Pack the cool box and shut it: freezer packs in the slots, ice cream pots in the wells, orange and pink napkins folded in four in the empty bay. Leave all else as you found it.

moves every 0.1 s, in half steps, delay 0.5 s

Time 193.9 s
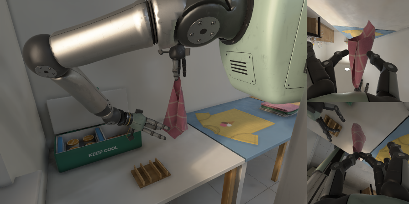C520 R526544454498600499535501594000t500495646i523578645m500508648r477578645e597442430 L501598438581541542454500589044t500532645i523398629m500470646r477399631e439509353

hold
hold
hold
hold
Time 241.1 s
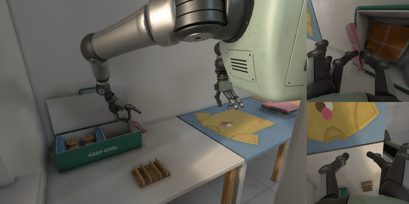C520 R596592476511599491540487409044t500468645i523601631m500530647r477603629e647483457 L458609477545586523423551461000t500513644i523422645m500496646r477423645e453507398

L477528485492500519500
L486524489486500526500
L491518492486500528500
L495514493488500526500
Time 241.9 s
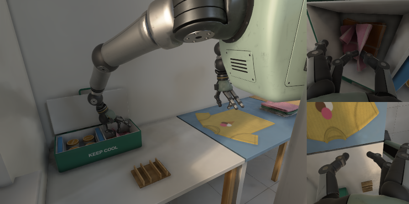C520 R596592476511599491540487409044t500468645i523601631m500530647r477603629e647483457 L443624469532593516417536457000t500513644i523422645m500496646r477423645e459515403

hold
hold
hold
hold
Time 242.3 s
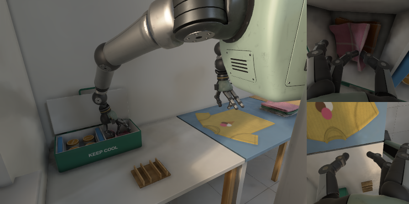C520 R596592476511599491540487409044t500468645i523601631m500530647r477603629e647483457 L442626469524596512414527456000t500513644i523422645m500496646r477423645e460514404

L505496495
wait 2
L505496497
hold
Lm500521488
L505496497t500491496i500494497m500513492r500493497
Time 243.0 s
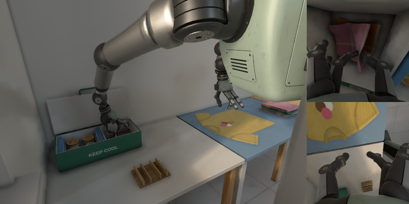C520 R596592476511599491540487409044t500468645i523601631m500530647r477603629e647483457 L442626469524596512414526456000t500513644i523422645m500496646r477423645e460514404

Lt500500499i500484491m500497498r500486492
L506496499t500507500i500481489m500487500r500479487
L506496499t500509501i500484489m500485501
L506496499i500489491r500489492
L507492497t500504501i500495496m500494501r500494495
L503476497i500497498
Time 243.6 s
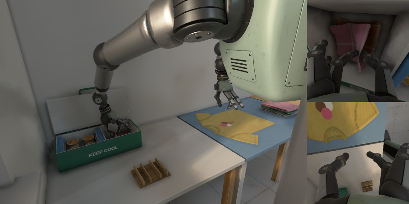C520 R596592476511599491540487409044t500468645i523601631m500530647r477603629e647483457 L442626469524596512414527456000t500513644i523419644m500495646r477419644e460514404

L497458493
L495440493i500496497
L492428488e473448482
L497412487
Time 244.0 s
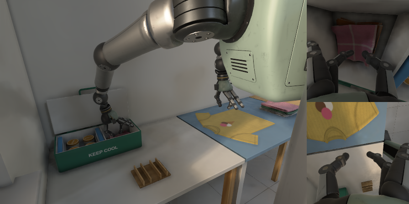C520 R596592476511599491540487409044t500468645i523601631m500530647r477603629e647483457 L443626469524596512414527456020t500520645i523403634m500482646r477401632e460514404

L501404484
L506398483i500498498
L504394482t500499500m500501500
L496396489503510505500
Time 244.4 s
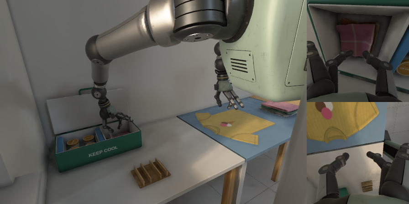C520 R596592476511599491540487409044t500468645i523601631m500530647r477603629e647483457 L442616469524596512414527456022t500521645i523399630m500481647r477398630e455508401

L488410497508524512500
L476426507516542520500
L468440514521558527500
L464450517522564533500e495470485
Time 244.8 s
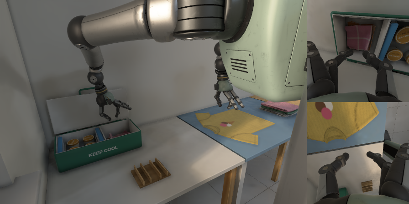C520 R596592476511599491540487409044t500468645i523601631m500530647r477603629e647483457 L441595466523596512414526456022t500521645i523399631m500481647r477398630e447495392

L461450518521566535500e496470483
L461450518519564537500e497474485
L461450520516566540500
L461450520513564544500
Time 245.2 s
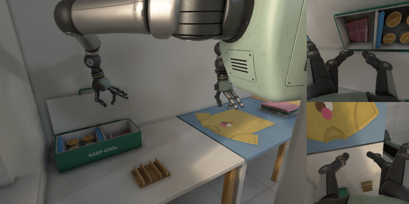C520 R596592476511599491540487409044t500468645i523601631m500530647r477603629e647483457 L437577466515597517404519480020t500520645i523399631m500482647r477398630e444485385

L461452518509562545500
L461450520506562546500e498496491
L463452519504560546500e496504489
L470462514502548537500e496508489
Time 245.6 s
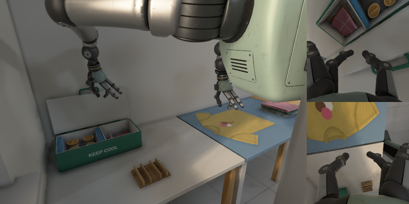C520 R596592476511599491540487409044t500468645i523601631m500530647r477603629e647483457 L427566471500596528405491530020t500520645i523399631m500482647r477398630e442479379

L479470510502534527500
L489484502501518515500
hold
hold
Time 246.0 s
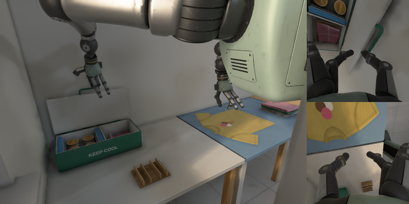C520 R596592476511599491540487409044t500468645i523601631m500530647r477603629e647483457 L418556476483591539437460567020t500520645i523399631m500482647r477398630e441476376

hold
hold
L502498498
hold
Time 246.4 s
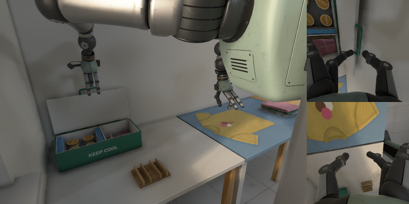C520 R596592476511599491540487409044t500468645i523601631m500530647r477603629e647483457 L413551478477587544461451577020t500520645i523399631m500482647r477398630e440477373

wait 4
L502496498
hold
hold
L496514511
L489532524
L488540526
L491536523
L498530508502500502500
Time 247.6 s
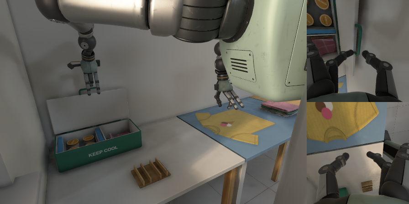C520 R596592476511599491540487409044t500468645i523601631m500530647r477603629e647483457 L413551478477587544460450577020t500520645i523399631m500482647r477398630e440477373

L506520489503500503500
L518512465505500503500
L528508445507500504500
L541512423507500504500
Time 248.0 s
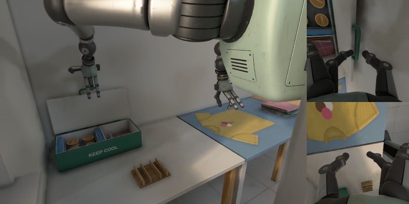C520 R596592477511599491540487409044t500468645i523601631m500530647r477603629e647483457 L411558483477587544460451577020t500520645i523399631m500482647r477398630e442478379

L550518408509500504500
L553530405511500504500
L550540408511500504500t500499499
L549552412509502504500
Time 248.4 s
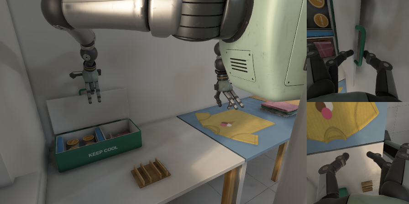C520 R596592477511599491540487409044t500468645i523601631m500530647r477603629e647483457 L412563480476585546461448576021t500520645i523399631m500482647r477398630e441481376

L546558420509502504500t500499500
L543568425511500504500
L537576430511500506500
L532582437511502506500
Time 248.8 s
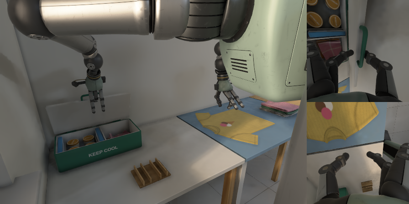C520 R596592476511599491540487409044t500468645i523601631m500530647r477603629e647483457 L422569461472581552463441572021t500520645i523399631m500482647r477398630e436487354

L528586447511502504500
L524592456511500504500
L517586467511500504500e492522568
L513570476509500504500
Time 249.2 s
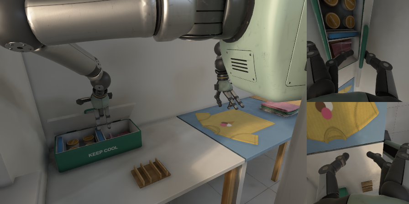C520 R596592476511599491540487409044t500468645i523601631m500530647r477603629e647483457 L431583444469575558465434567020t500519645i523399631m500482647r477398630e438493336

L509546488507500504500e501528543
L508530491m500501500e504530519
L506526491504500501500e504526511
L504524493
